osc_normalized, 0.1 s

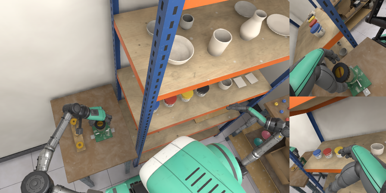R 209 -406 1137, 18 81 -56, 98 -14 12, 96, tips 15 -12 123, 21 106 124, 4 106 125, -13 107 122, -28 104 102. L 463 185 971, -1 0 -100, 13 99 0, 66, tips 15 -6 125, 24 -87 125, 6 -87 125, -10 -41 65, -21 -39 60. Camera 29 196 2058, 41 -24 -88, -36 -93 8

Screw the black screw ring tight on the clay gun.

[0.000, 0.000, 0.000, 0.000, 0.000, 0.000, -1.00, 0.000, 0.000, 0.000, 0.000, 0.000, 0.000, 0.000, 0.000, 0.000, 0.000, 0.000, 0.000, 0.000, 0.000, 0.000, 0.003, -0.003, 0.001, -0.004, -0.001, 0.284, -0.37, 0.000, 0.000, 0.000, 0.000, 0.000, 0.000, 0.000, 0.000, 0.000, 0.000, 0.000, 0.000, 0.000, 0.000, 0.000]
